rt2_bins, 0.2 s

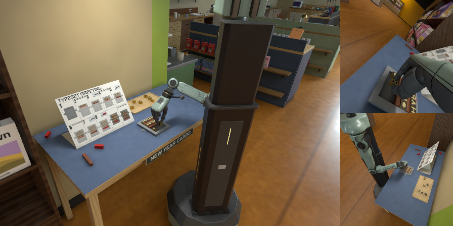R 94 359 58, -3 4 -100, -63 77 4, 5, tips 19 39 148, 21 72 150, 8 55 76, -13 52 67. Base. Camera -1082 460 835, 85 -12 -51, -11 -99 4

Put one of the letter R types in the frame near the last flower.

0 128 128 123 128 128 128 255 128 128 128 128 128 128 128 128 128 128 128 128 128 128 128
